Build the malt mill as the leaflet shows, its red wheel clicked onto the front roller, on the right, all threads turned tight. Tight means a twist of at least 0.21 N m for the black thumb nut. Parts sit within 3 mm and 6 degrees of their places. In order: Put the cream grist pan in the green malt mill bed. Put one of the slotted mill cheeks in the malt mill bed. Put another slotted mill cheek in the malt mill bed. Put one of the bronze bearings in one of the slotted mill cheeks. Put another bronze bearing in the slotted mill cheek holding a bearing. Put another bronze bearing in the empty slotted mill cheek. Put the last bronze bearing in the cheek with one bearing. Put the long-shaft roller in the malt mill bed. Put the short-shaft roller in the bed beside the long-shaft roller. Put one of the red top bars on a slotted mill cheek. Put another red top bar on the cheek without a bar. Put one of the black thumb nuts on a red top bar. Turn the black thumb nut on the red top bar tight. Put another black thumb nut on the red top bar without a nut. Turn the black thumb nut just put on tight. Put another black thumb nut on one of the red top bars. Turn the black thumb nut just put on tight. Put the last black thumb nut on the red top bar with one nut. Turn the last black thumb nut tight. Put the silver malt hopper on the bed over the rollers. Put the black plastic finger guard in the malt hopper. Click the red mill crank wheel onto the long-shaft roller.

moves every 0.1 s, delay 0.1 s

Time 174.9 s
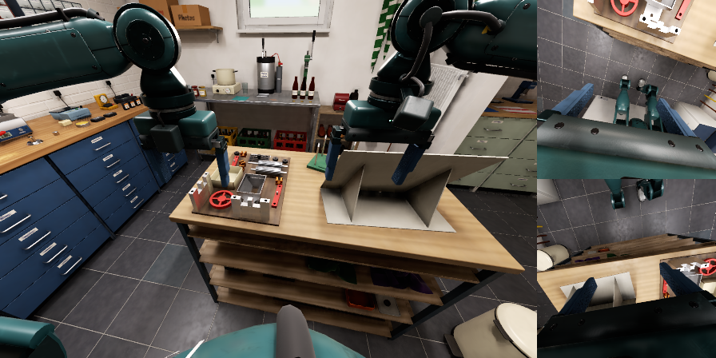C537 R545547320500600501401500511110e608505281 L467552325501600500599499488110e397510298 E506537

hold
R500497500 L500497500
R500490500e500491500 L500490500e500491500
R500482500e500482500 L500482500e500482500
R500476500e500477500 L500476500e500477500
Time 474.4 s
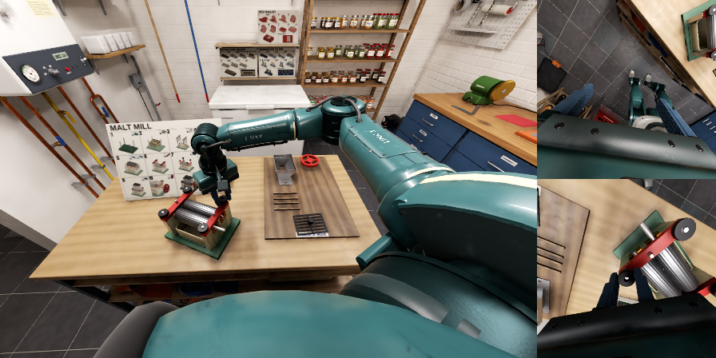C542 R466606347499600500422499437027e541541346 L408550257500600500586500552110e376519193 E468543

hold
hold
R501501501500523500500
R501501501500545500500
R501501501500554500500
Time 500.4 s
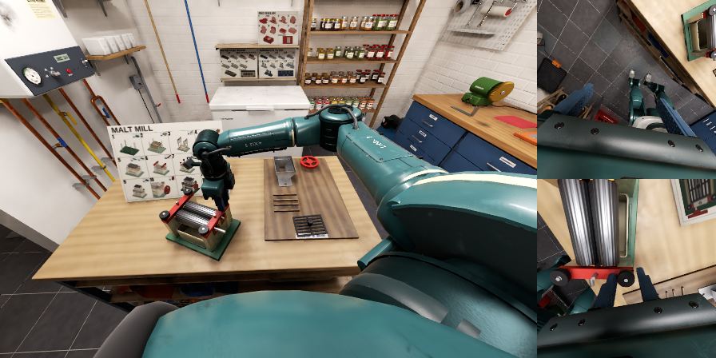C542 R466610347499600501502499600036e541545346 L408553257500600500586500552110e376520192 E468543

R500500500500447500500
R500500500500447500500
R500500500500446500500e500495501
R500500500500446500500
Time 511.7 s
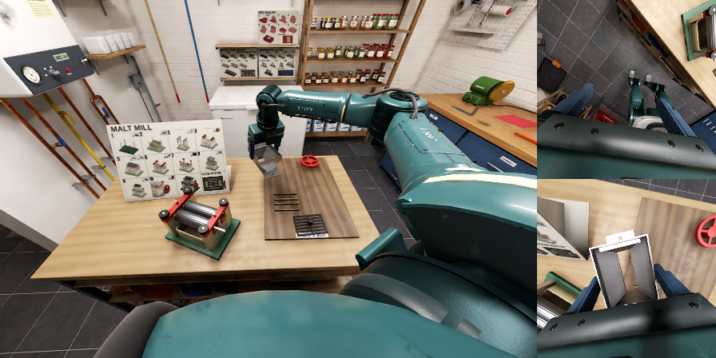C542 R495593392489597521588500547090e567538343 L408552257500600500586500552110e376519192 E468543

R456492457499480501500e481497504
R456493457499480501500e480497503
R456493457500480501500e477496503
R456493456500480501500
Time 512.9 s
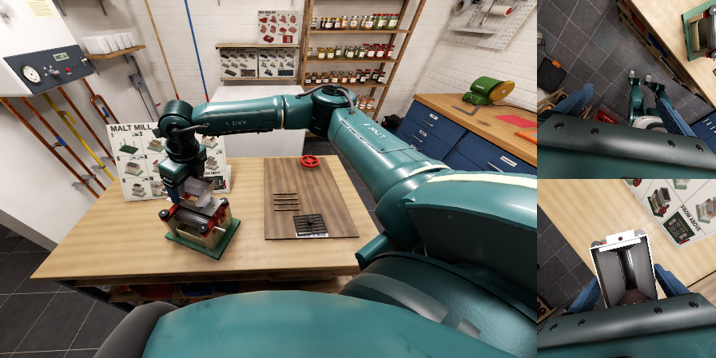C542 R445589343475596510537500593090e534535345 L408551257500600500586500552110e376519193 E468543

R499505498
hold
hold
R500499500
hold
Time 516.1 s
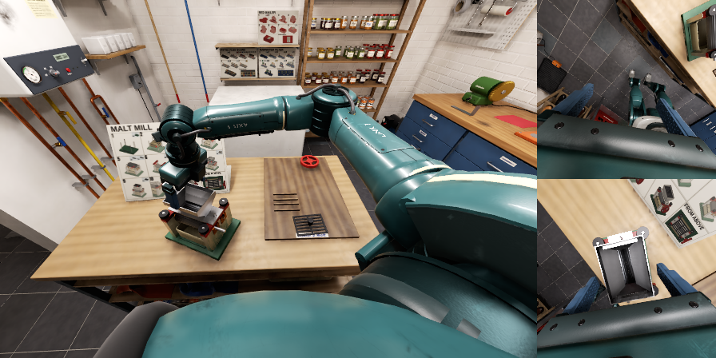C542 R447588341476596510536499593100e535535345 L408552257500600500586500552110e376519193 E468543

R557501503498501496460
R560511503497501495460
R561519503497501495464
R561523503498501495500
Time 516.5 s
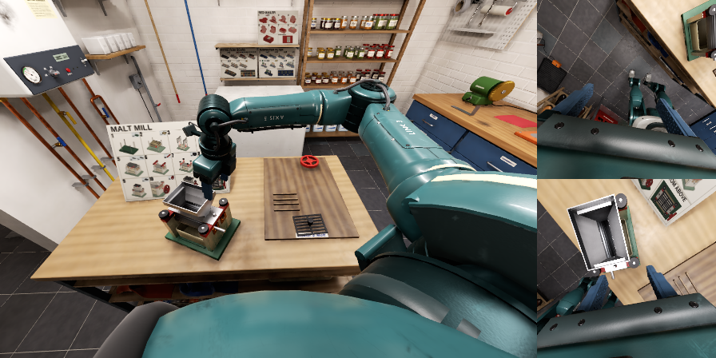C542 R469587342481598508537500593063e554534346 L408552257500600500586500552110e376519192 E468543

R560526503498500494500
R559527502497501494500
R558526502497501494500e546505482
R559526503498501494500e543502479
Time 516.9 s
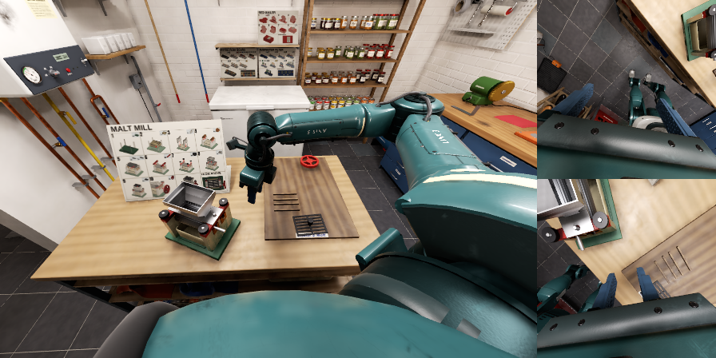C542 R495598343488599505538500592036e576539341 L408551257500600500586500552110e376519192 E468543

R558527503498501494500
R557528502498501495500
R555528502498501496500
R551528502498501496500
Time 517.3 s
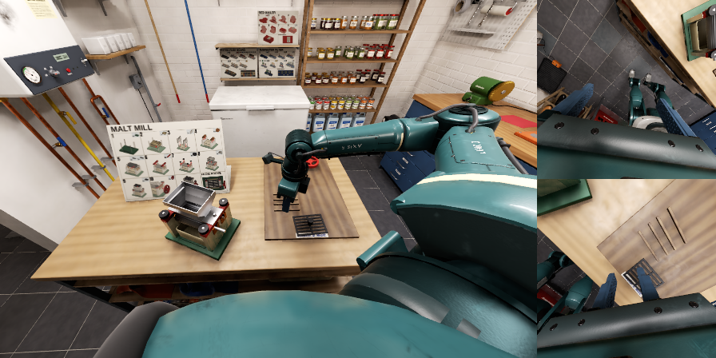C542 R520610345496600502539500592036e595540330 L408552257500600500586500552110e376519192 E468543

R540527502
R527524502500500498500
R514519501
R505514500500500499500
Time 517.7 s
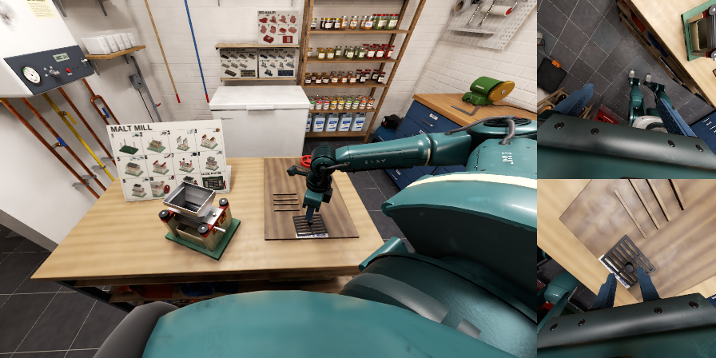C542 R537622345499600500540500592036e604542322 L408552257500600500586500552110e376519192 E468543

R501508499
hold
R499500500
hold
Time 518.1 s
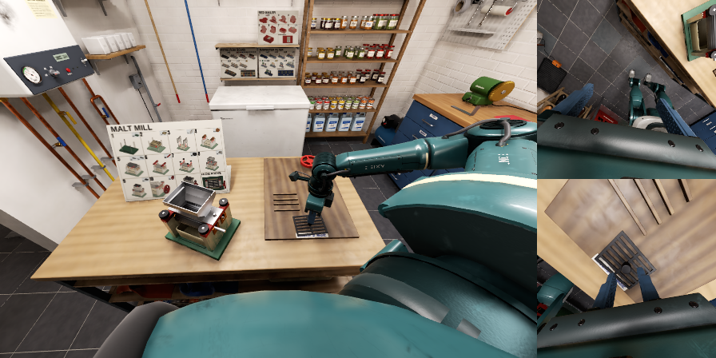C542 R539626345500600500540500592036e604542322 L408552257500600500586500552110e376519193 E468543

R499501501
R499506501
R499512501500501501500
R499515500
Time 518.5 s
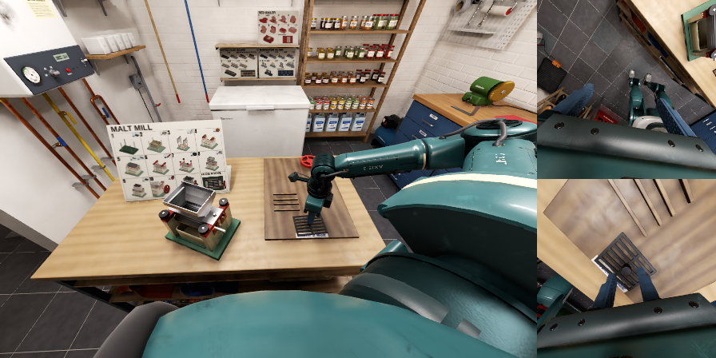C542 R538627345500600500540500592036e603543322 L408552257500600500586500552110e376519193 E468543

R500514500
R500512500
R500510500
R500506500
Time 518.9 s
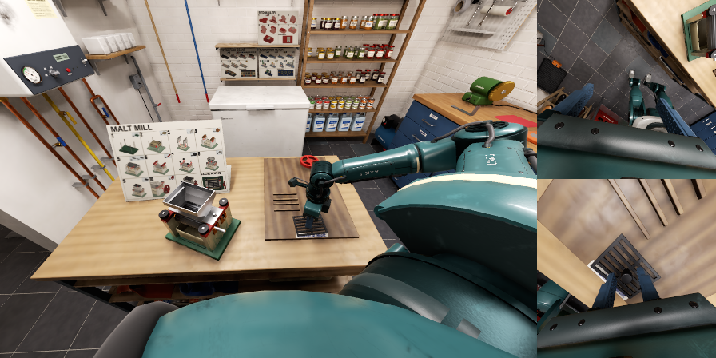C542 R538633346499600500541500591036e602544324 L408552257500600500586500552110e376519193 E468543

hold
hold
R500500500500500500464
hold
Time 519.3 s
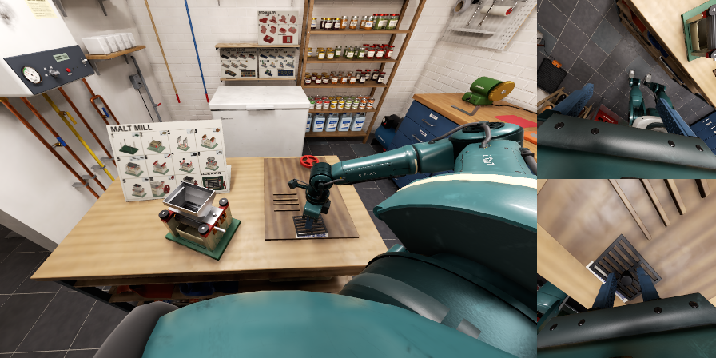C542 R538634346499600500541500591036e601545324 L408552257500600500586500552110e376519193 E468543

hold
hold
hold
hold
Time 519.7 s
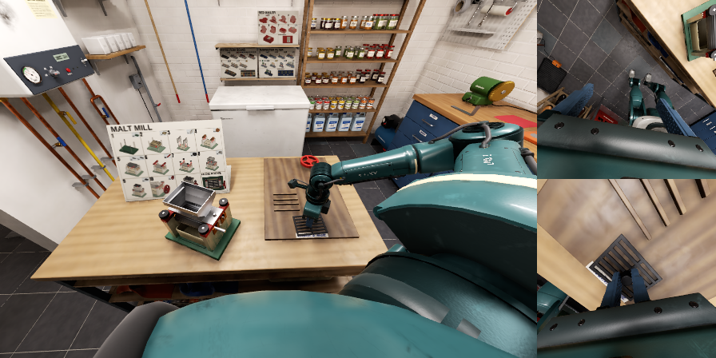C542 R538634346499600500541500591019e601545324 L408552257500600500586500552110e376519193 E468543

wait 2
R500493500
R500485500
R498475500500501500500
R495468500500502500500
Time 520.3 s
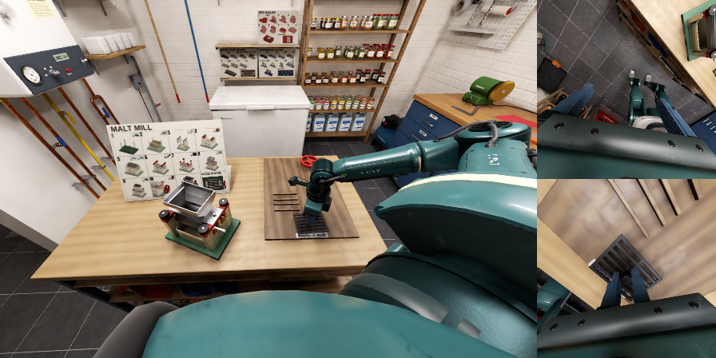C542 R538630345499600500541500591019e602544323 L408552257500600500586500552110e376519192 E468543

R488459499500503500500
R480453499500504500500
R470453499500506500500e484492516
R461456499500507500500e474490524
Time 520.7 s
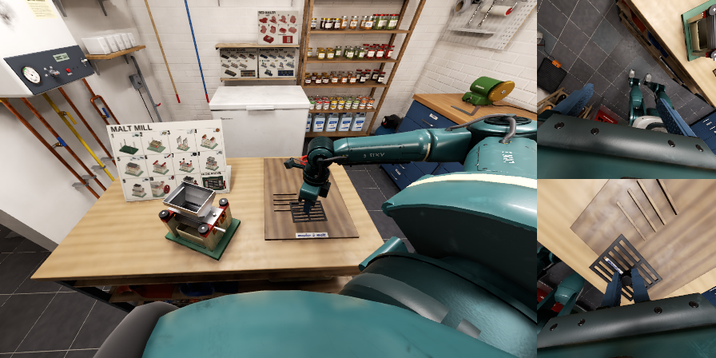C542 R532611345499600501546500589019e603541323 L408552257500600500586500552110e376519193 E468543

R454462499500507500500
R450468498500508500500
R446474498500508500500
R444477498500508500500
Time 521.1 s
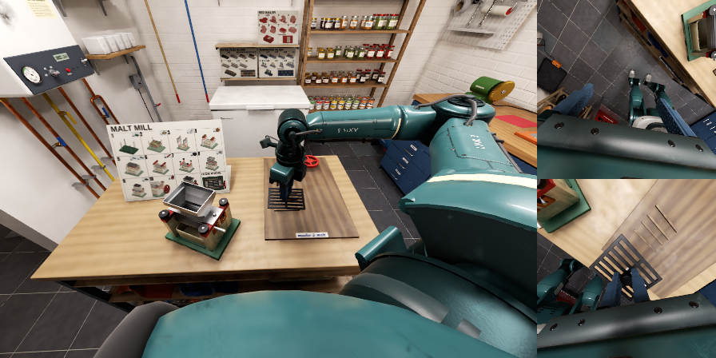C542 R512595344499600501556500583019e589537334 L408551257500600500586500552110e376519193 E468543

R443481498500509500500
R442483498500509501500e445488516
R442485497500508501500e444488511
R442486497501508501500
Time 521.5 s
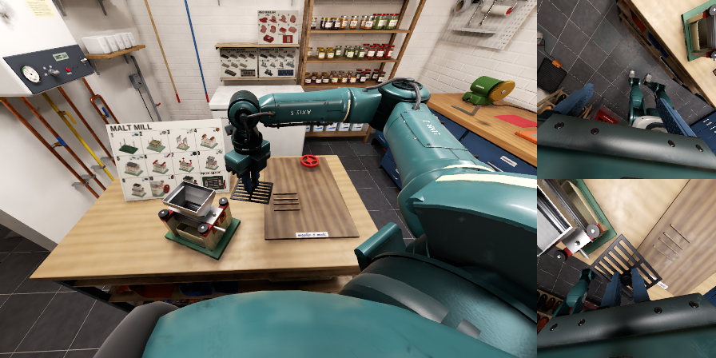C542 R487586344499600500566500575019e565532344 L408551257500600500586500552110e376519193 E468543

R442487497501507501500
R442490498500507500500
R443493498500506501500
R447498498501505501500
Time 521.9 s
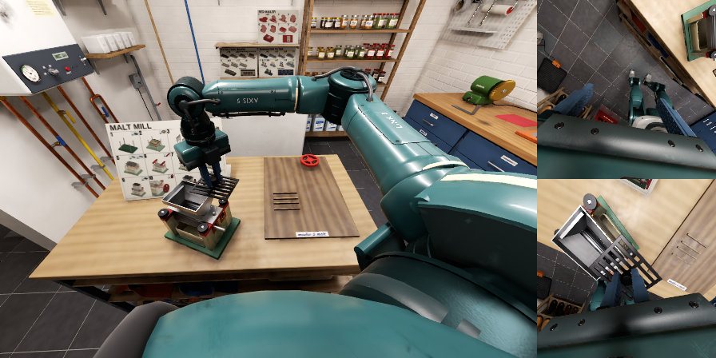C542 R462581343500600500574500567019e540529345 L408550257500600500586500552110e376519193 E468543

R458505498501504501500
R470512499
R484514501500501501500
R494512501
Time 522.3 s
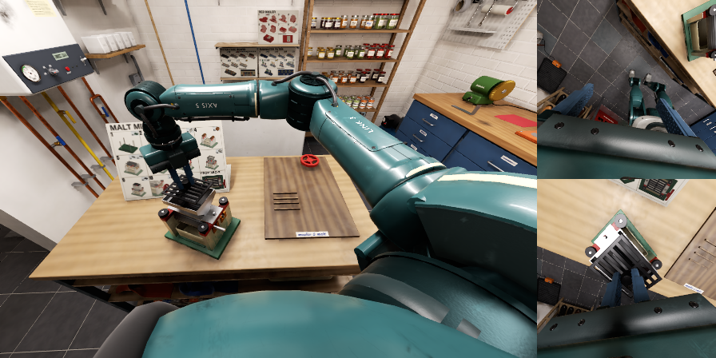C542 R445583342499600500577500564019e522530341 L408550257500600500586500552110e376519193 E468543

R500507501
hold
R500500500
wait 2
R500501499500501499500
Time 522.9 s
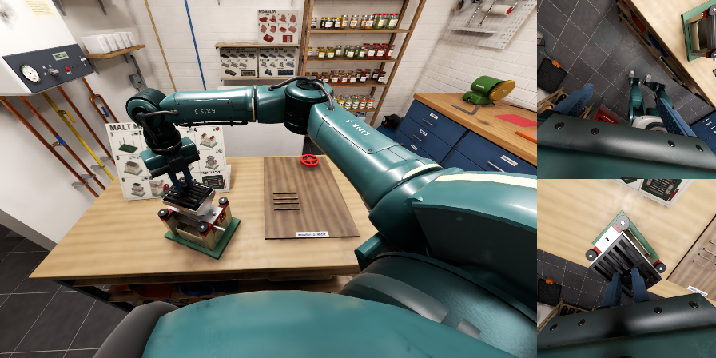C542 R445586342498600500577501564019e520531341 L408550257500600500586500552110e376519193 E468543

R501503499
R501505499
R500505500
R500505500
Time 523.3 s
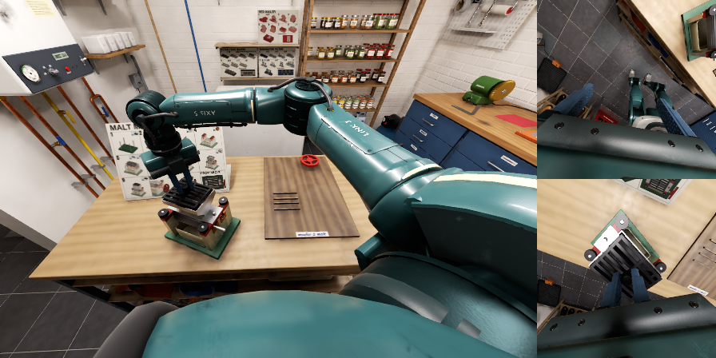C542 R445587342499600500578500563019e520532341 L408550257500600500586500552110e376519193 E468543

R500505500
R500505500
R500505500
R501505499
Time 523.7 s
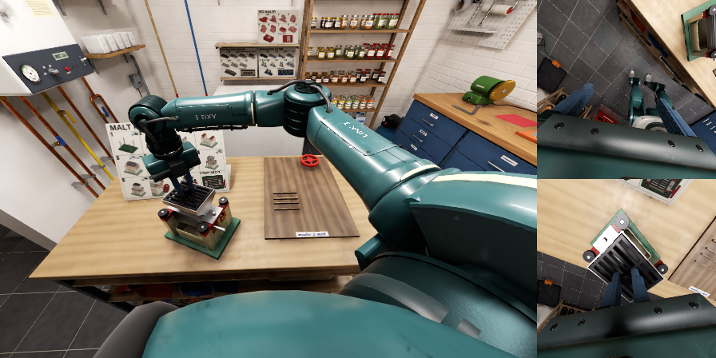C542 R445589342499600500578500563019e520533341 L408550257500600500586500552110e376519193 E468543

R501505499
R500504500
R500504500
hold
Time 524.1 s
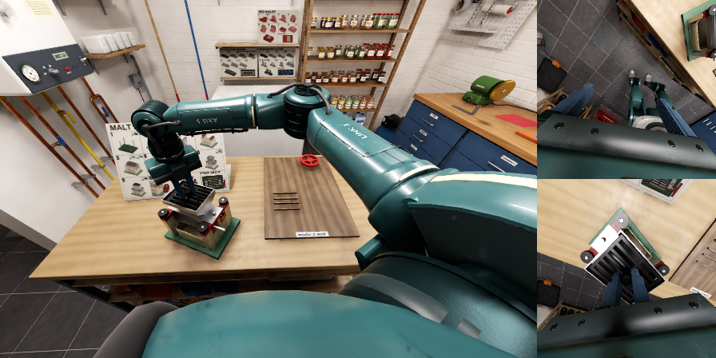C542 R445591342499600500578500563019e520534341 L408550257500600500586500552110e376519193 E468543

R500501500
hold
hold
R500501500500500500512
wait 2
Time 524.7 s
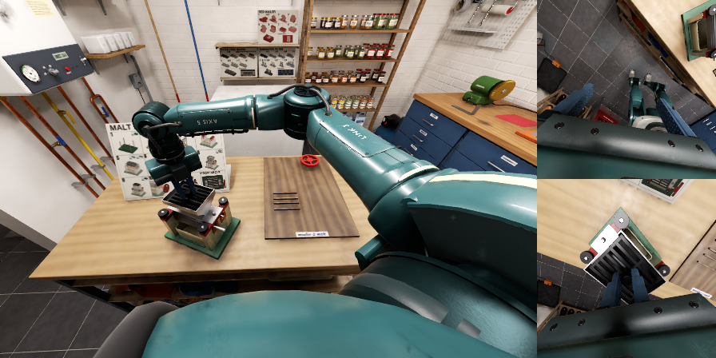C542 R445592341499600500578500563022e520534341 L408550257500600500586500552110e376519193 E468543

hold
hold
hold
R499492500
R500484500
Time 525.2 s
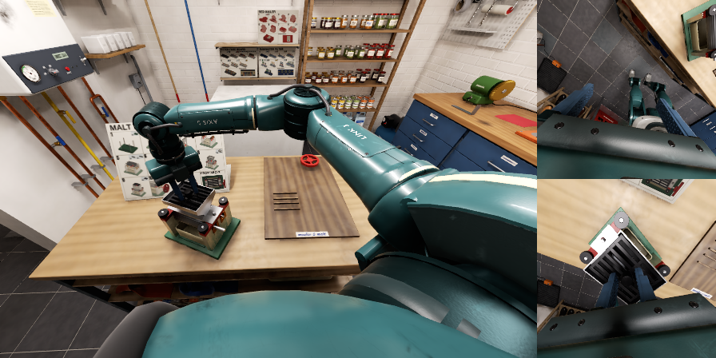C542 R445592341499600500578500563031e520534341 L408550257500600500586500552110e376519193 E468543

R503477503501497500500
R509474508502494499540
R521476518502489499540
R535483529503484499540
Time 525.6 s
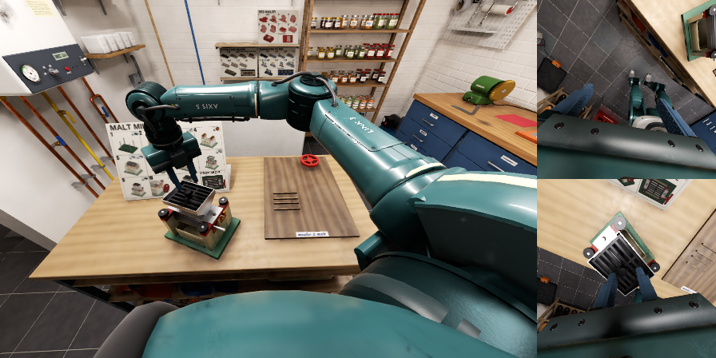C542 R448582344500600502574499568038e522530341 L408550257500600500586500552110e376519193 E468543

R544494537504479499540
R547504540505476498540
R547511541505474496540
R546515540506472495536
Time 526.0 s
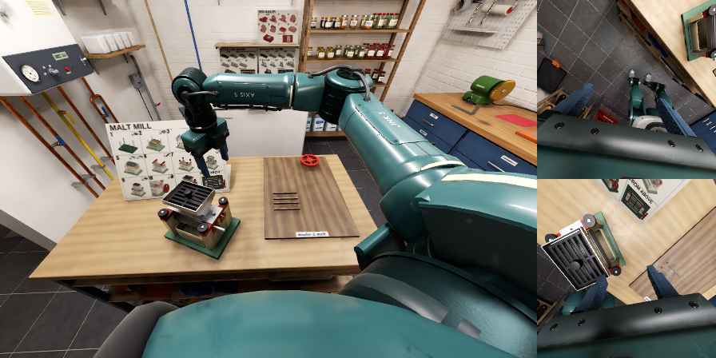C542 R466580360500600509548492587074e538528345 L408550257500600500586500552110e376519193 E468543

R545517538506471495500
R544517536506471495500
R542517535506471494500
R540517535505471493500
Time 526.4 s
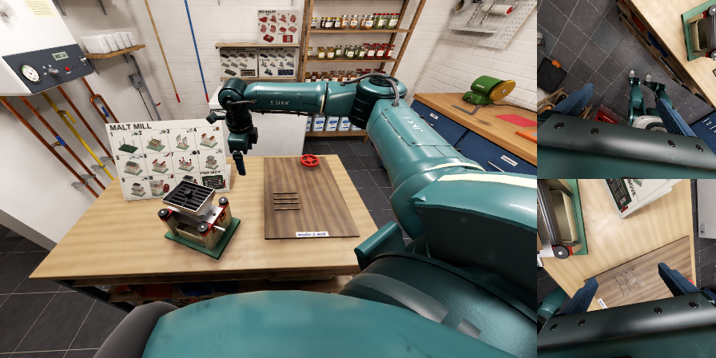C542 R486587376502598519507481598106e555531346 L408550257500600500586500552110e376519193 E468543

R540516535505471492500e528504495
R540516534506471491500e524502495
R540516534506471491500
R540516535505472490500
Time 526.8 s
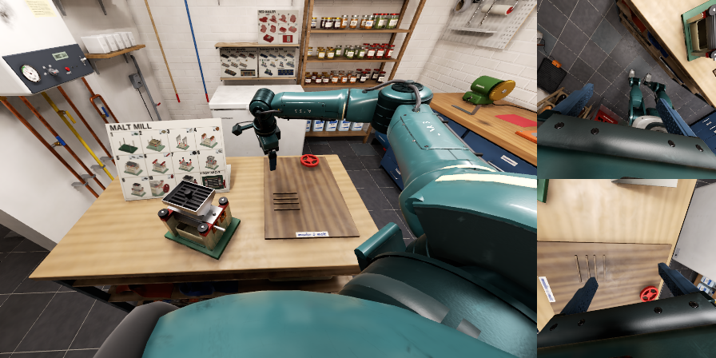C542 R503594391504596529462475589106e567533344 L408550257500600500586500552110e376519193 E468543

R542516535505472490500
R542517535505472489500
R543518536505472488500
R544518538505473488500
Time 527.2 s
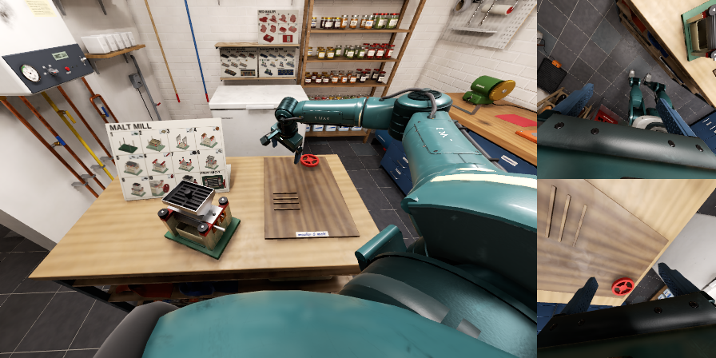C542 R521602406505593538426478564106e576536341 L408550257500600500586500552110e376519193 E468543

R546519539504475488500
R546521538504476488500
R544522536504479489500e500508499
R540522534504482490500e493508503
